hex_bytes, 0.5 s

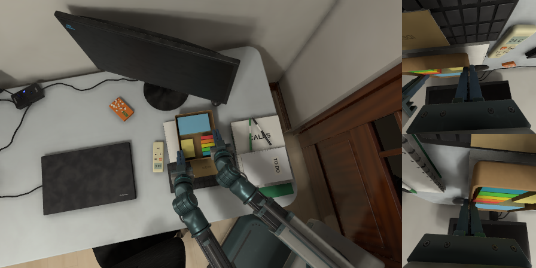R 71 1025 236, -12 62 78, -99 0 -16, 2. L -74 1023 147, -13 61 78, -99 0 -16, 2. Camera 1828, 1 98 22, 100 -1 0

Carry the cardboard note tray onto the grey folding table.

7867FF7977FC7F5804FFF7877FD79C800800800FFF
